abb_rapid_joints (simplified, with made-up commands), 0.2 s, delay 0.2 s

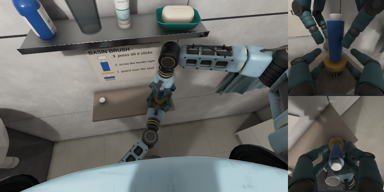R joints 82 42 -96 109 81 -81 -163, 431 -131 1001, 0 1 -100, -64 -77 -1, 34, tips 18 -25 131, 19 25 131, -19 24 131, -19 -24 131. L joints -13 -7 -47 86 75 24 4, 425 -130 945, 91 -39 -12, -39 -92 0, 70, tips 19 43 131, 19 -43 132, -19 -32 134, -19 29 132. Torso joints 820. Base. Camera 120 -9 1504, 51 -6 -86, -12 -99 0
T_ROB_R: MoveAbsJ [82.1,42.0,-96.2,108.7,80.8,-80.7,-162.8], v10, fine, tool0;
T_ROB_R: g_MoveTo 33.7;
T_ROB_R: Set_thumb [18.4,-24.8,131.0];
T_ROB_R: Set_index [18.6,25.1,130.7];
T_ROB_R: Set_middle [-18.6,24.2,131.1];
T_ROB_R: Set_ring [-18.6,-24.2,131.1];
T_ROB_L: MoveAbsJ [-13.1,-7.1,-47.1,85.8,75.0,24.4,3.7], v10, fine, tool0;
T_ROB_L: g_MoveTo 69.6;
T_ROB_L: Set_thumb [18.6,42.7,131.2];
T_ROB_L: Set_index [18.6,-43.1,131.5];
T_ROB_L: Set_middle [-18.6,-32.5,133.9];
T_ROB_L: Set_ring [-18.6,29.3,132.3];
Set_torso [819.7];
Set_base [0.0,0.0,0.0];

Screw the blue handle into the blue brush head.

T_ROB_R: g_MoveTo 20.2;
T_ROB_R: Set_thumb [18.4,-16.8,131.0];
T_ROB_R: Set_index [18.6,18.9,130.7];
T_ROB_R: Set_middle [-18.6,16.5,131.1];
T_ROB_R: Set_ring [-18.6,-16.5,131.1];
T_ROB_L: MoveAbsJ [-13.1,-7.1,-47.1,85.7,75.1,24.4,3.8], v10, fine, tool0;
T_ROB_L: g_MoveTo 69.9;
T_ROB_L: Set_thumb [18.6,42.8,131.2];
T_ROB_L: Set_index [18.6,-43.5,131.5];
T_ROB_L: Set_middle [-18.6,-16.4,131.4];
T_ROB_L: Set_ring [-18.6,15.8,129.9];
Set_base [0.0,-0.1,0.0];
